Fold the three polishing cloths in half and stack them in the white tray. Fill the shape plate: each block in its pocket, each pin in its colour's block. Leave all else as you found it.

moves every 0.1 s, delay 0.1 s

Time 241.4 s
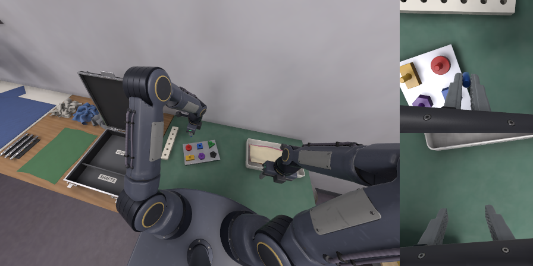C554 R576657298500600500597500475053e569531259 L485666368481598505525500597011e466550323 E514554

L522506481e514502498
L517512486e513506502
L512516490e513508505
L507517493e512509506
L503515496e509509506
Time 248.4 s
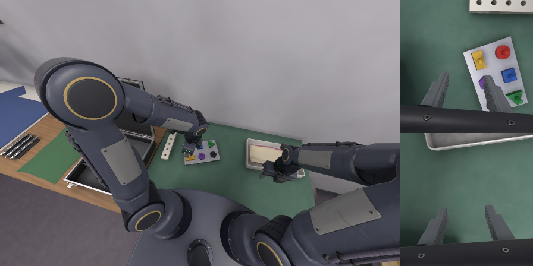C554 R576657298500600500597500475053e569531259 L483647329480598505525500597050e452532294 E514554

hold
hold
hold
hold
hold
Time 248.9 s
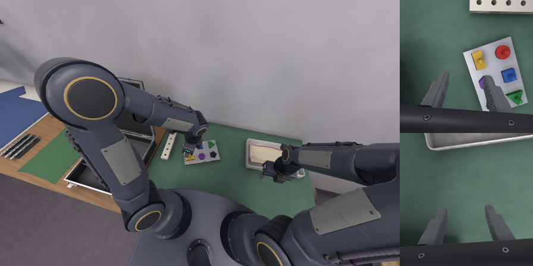C554 R576657298500600500597500475053e569531259 L483647329480598505525500597050e452532294 E514554

done
